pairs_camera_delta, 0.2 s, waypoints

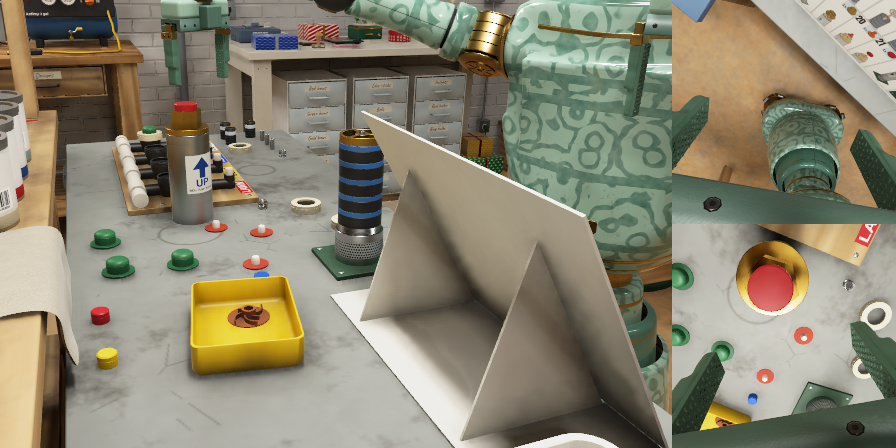R -233 -255 1110, -1 93 36, 58 -29 76, 98. L 364 -113 661, -1 93 36, -76 -24 61, 110. Base. Camera 430, 1 -93 -36

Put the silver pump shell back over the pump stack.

R: position x=-27 y=+9 z=+21 rotation rx=+0.5 ry=+2.4 rz=+1.4 | L: position x=+0 y=+0 z=+0 | base forward=+0 left=+0 turn_left=+0.0
